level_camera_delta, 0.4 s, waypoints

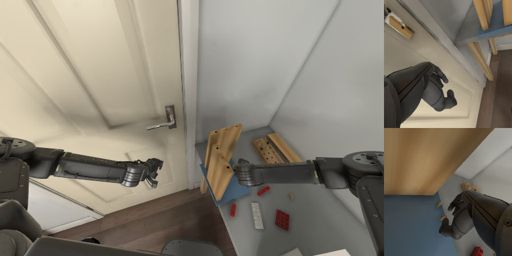R 227 653 317, -2 100 3, 46 -2 89, 10, tips 14 23 90, 14 56 92, 5 36 63, -8 34 56, -18 33 49. L -162 635 300, 0 100 1, -36 1 -93, 10, tips 14 -24 90, 14 -56 92, 6 -36 63, -8 -33 56, -18 -33 50. Base. Camera 1459, 0 73 68, 100 0 0

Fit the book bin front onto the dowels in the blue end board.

R532457500500501500501t500500500i500500500m500500500r500500499l500500500 L500500500500500500499i500500500m500500500r500500500l500500499 B500500500
